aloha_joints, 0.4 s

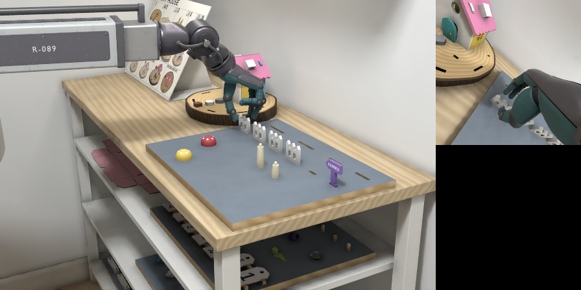R joints 10 88 54 7 -51 -12, 686 -84 61, 0 -1 -100, 100 -2 0, 30, tips 15 25 122, 23 70 123, 6 70 123, -9 31 79, -18 32 71. Torso joints 583. Base. Camera 16 -1266 505, 42 83 -36, 89 -46 -3
[0.181, 1.530, 0.054, 0.120, -0.892, -0.207, 0.32, 0.015, 0.025, 0.122, 0.023, 0.070, 0.123, 0.006, 0.070, 0.123, -0.009, 0.031, 0.079, -0.018, 0.032, 0.071, 0.583, 0.000, 0.000, 0.000]

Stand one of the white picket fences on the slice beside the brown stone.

[0.180, 1.512, 0.054, 0.120, -0.874, -0.208, 0.25, 0.015, 0.029, 0.122, 0.023, 0.068, 0.123, 0.006, 0.065, 0.123, -0.009, 0.031, 0.078, -0.018, 0.032, 0.071, 0.583, 0.000, 0.000, 0.000]
